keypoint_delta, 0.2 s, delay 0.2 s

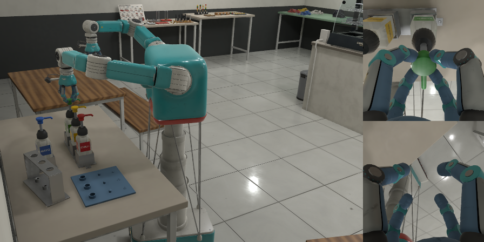R -494 528 2044, 1 100 0, 85 -1 53, 49, tips 0 -31 123, 31 0 123, 0 31 123, -31 0 123. L -523 594 1631, -1 100 0, -96 -1 30, 24, tips 0 19 122, 18 0 122, 0 -18 122, -19 0 122. Base. Camera 825, 1 39 92, 100 -2 0

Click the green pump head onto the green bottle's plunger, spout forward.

R499500500503500502496500497t500500500i500500500m500499500r501500500 L498500500498501501507500498t500503500i502500500m500498500r498500500 B500500500
